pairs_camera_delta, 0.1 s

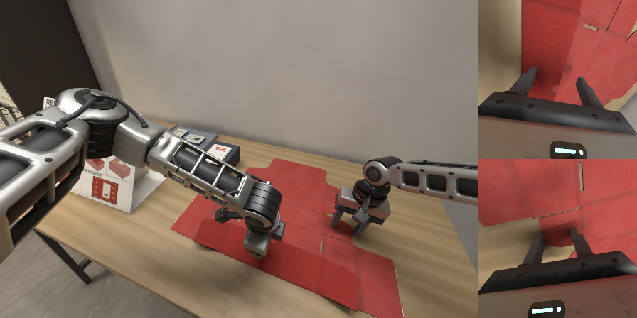R 299 190 576, -9 78 62, -92 -31 26, 51. L 64 198 516, 13 58 80, 37 -78 50, 78. Base. Camera 508, 0 -81 -59

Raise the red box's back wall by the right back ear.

R: position x=-5 y=-4 z=+0 rotation rx=+0.2 ry=-0.4 rz=+0.5 grip=-1 | L: position x=-1 y=+12 z=+8 rotation rx=+0.6 ry=-0.1 rz=-0.2 grip=+2 | base forward=+0 left=+0 turn_left=+0.0
